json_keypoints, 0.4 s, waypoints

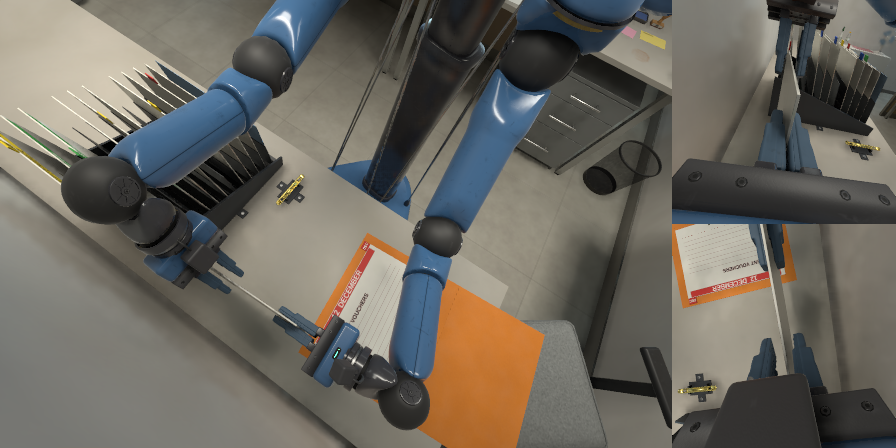R 693 98 246, -12 48 -87, 98 21 -3, 22. L 670 210 223, 20 -96 -19, -98 -21 2, 6. Base. Camera 681 260 760, -34 -19 -92, -69 71 11
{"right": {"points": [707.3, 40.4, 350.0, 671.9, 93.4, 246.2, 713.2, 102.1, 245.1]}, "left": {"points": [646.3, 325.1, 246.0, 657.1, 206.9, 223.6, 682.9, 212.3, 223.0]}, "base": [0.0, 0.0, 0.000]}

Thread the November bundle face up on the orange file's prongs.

{"right": {"points": [704.7, 46.9, 337.5, 669.5, 100.0, 233.7, 710.9, 108.7, 232.7]}, "left": {"points": [646.2, 325.0, 245.9, 659.9, 207.4, 223.9, 679.8, 211.6, 223.5]}, "base": [0.0, -0.1, 0.000]}
